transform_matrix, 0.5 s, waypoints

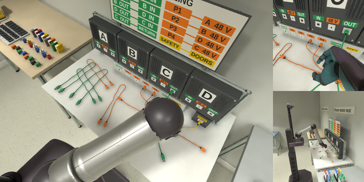R 556 -6 913, -7 56 -83, 99 14 1, 16, tips 15 25 124, 15 69 125, 6 43 74, -10 40 66, -22 39 59. Base. Camera 155 -194 1760, 46 32 -83, 60 -80 3
matrix: -0.119 0.990 -0.072 0.556 0.820 0.139 0.555 -0.006 0.560 0.007 -0.828 0.913; gripper: 0.016; thumb: 0.015 0.025 0.124; index: 0.015 0.069 0.125; middle: 0.006 0.043 0.074; ring: -0.010 0.040 0.066; little: -0.022 0.039 0.059
base: 0.000 0.000 0.000

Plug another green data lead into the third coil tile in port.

matrix: -0.592 0.698 -0.403 0.535 0.574 0.716 0.397 0.005 0.566 0.004 -0.825 0.889; thumb: 0.014 0.024 0.124; ring: -0.010 0.041 0.066
